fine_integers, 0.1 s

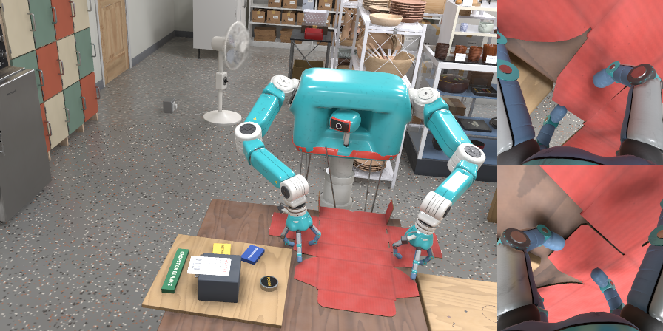R 562 -137 8, 1 20 -98, 3 98 20, 45, tips 0 -31 112, 96 0 108, 0 28 111, -91 0 113. L 577 198 7, 0 -20 -98, -2 -98 20, 46, tips 0 27 112, 95 0 110, 0 -32 112, -96 0 108. Base. Camera 1880 -166 940, -89 -11 -45, -14 99 4
56185,-13713,801,500,31218,3199,4512,0,-3078,11236,9614,0,10836,0,2774,11085,-9145,0,11266,57674,19763,712,29368,-334,10,4595,0,2735,11165,9511,0,10960,0,-3200,11206,-9620,0,10844,0,0,0

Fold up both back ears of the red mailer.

56176,-13503,1546,477,31205,3290,3013,0,-2578,11136,9638,0,10814,0,2723,11053,-9504,0,10919,57645,19463,1354,29331,-365,10,3024,0,2680,11117,9606,0,10865,0,-2400,11007,-9645,0,10821,-1,3,0
